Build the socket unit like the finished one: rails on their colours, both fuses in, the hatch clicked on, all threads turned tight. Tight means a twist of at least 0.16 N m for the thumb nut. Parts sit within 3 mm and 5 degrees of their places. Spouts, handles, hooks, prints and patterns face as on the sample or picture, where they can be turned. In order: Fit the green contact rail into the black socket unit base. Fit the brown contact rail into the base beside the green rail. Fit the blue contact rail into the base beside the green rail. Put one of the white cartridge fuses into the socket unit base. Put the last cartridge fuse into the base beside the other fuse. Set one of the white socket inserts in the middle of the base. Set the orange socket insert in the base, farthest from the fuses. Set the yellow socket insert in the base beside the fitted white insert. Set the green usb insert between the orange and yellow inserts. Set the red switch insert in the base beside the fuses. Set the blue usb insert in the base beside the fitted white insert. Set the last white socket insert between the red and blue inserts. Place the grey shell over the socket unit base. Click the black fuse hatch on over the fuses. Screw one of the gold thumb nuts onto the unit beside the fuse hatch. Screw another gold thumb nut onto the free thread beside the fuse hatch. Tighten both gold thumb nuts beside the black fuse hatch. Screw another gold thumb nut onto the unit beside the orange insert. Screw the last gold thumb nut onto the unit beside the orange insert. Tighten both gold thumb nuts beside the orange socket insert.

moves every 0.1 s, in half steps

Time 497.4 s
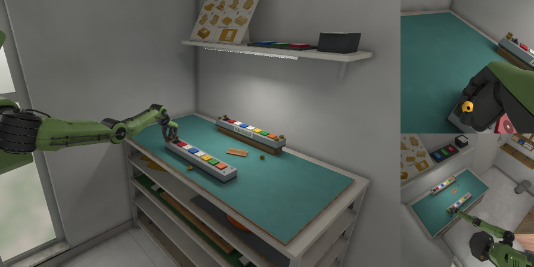C523 R458647573490599507562501579014t511531623i523556625m506563625r490542556e414600485

R511500492510534521500
R511500492510530519500t510534485i497486494
R509502492506520511500
R509502492501510506500
Rt513534485m496479490
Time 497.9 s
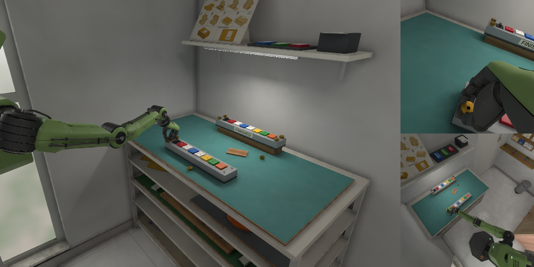C523 R458647573479596519578505563014t508531623i523556624m509564625r490543555e414603484

hold
R502500498500500500500t515534485
Rm503481491
Ri498486493m504483492
hold
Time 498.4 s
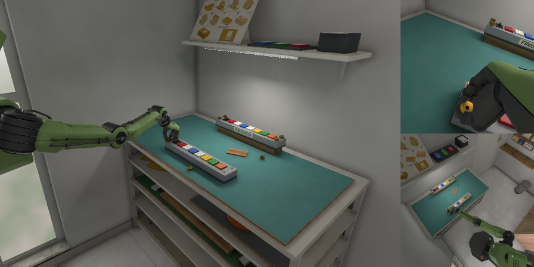C523 R459647573479596519578505563014t511530624i523557625m505562624r490543555e414603484

R498500502
R498500502t511534485
Rt506517495i498493497m501492497
Rt501500500i500501500m501500500
Rt500498500i500502500m500502500
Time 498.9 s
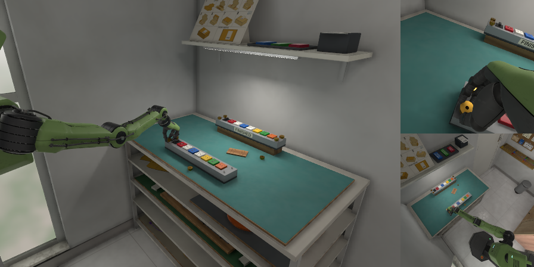C523 R459647573479596519578505563017t511529624i525557625m504563624r490543555e414603484

Rt501498500i500503500m500503500
Rt501497499i500504500m500504500
R498500500t502494500i500510501m501508501r500499503
R500500498t503495500i499510500m501509501r500497506
Rt503498501i499507500m502510501r500498507
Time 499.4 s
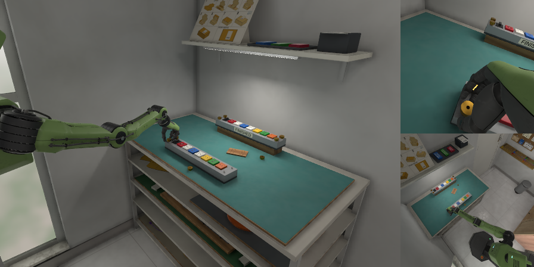C523 R458647573478596519578505562031t513522624i525568625m505568624r490541559e414603484

Ri499503500m502510502r500498506
Rm502510502r500500505
Rt501501500m503511502r500500503
Rm503511502r500500502
Rm503512502
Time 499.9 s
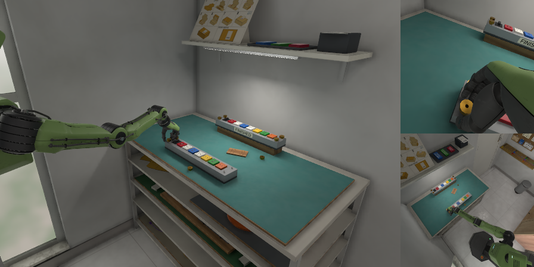C523 R458647572478596519578506562032t515523624i524570625m507570624r490540566e414603484

R501500506m502513502
hold
Rm501514503
Rm501512503
R503484504500500500500t500503500i500499500m500504502
R506460499498500500500t501513497i499494499m499497499r500500498
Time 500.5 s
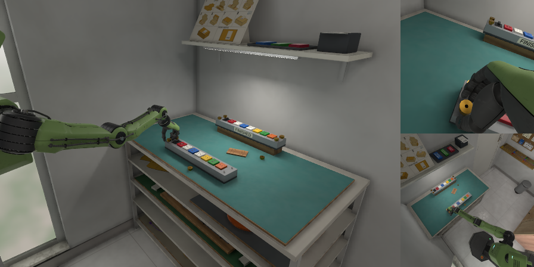C523 R459646572478596519578506562033t515524624i524570625m507573626r490540566e414603484

R502454475491498504500t502523494i498489498m499488496r500500497
R491468441479498508500t502525492i498487497m499485495r500500497
R485488419477498508500t499490503i501504501m500501502r500500502
R482506414483498505500
R483520416490498500500
